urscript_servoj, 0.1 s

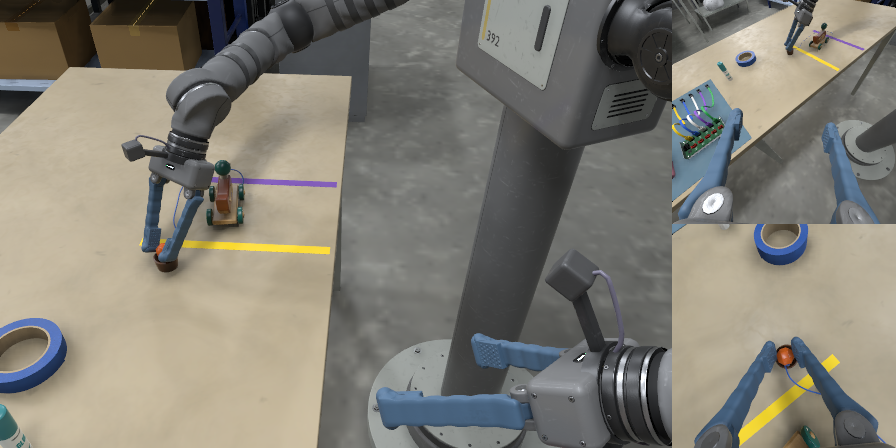R joints 61 28 -71 84 -146 71 0, 677 -63 45, 44 31 -84, 58 -82 0, 24. L joints -8 59 30 107 -105 102 -101, 449 423 224, 41 -68 -61, -91 -32 -25, 124. Camera 650 668 656, -28 -72 -64, -93 36 1
servoj([1.0661, 0.4827, -1.2451, 1.4703, -2.5415, 1.2403, -0.0054]) # right
rq_move(206) # right
servoj([-0.1338, 1.0324, 0.5278, 1.8603, -1.8284, 1.7829, -1.7619]) # left
rq_move(0) # left

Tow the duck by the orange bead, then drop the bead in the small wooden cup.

servoj([1.0739, 0.4775, -1.2488, 1.4604, -2.5324, 1.2517, -0.0142]) # right
rq_move(169) # right
